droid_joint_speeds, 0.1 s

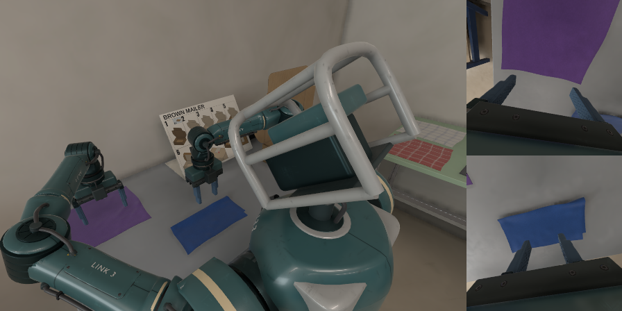R joints 114 17 -100 97 -67 85 77, 412 -15 113, -1 -1 -100, -1 -100 1, 54. L joints 108 34 -107 64 -74 91 -152, 579 257 104, 0 0 -100, -1 -100 0, 107. Torso joints 267. Base. Camera -99 308 624, 65 -56 -52, -66 -75 -2

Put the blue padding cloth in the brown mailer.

[-0.25, -0.05, -0.19, 0.09, -0.28, -0.28, 0.10, 0.51, -0.07, 0.02, -0.01, 0.04, -0.04, -0.09, 0.02, 0.03, 0.000, 0.000, 0.000, 0.00]
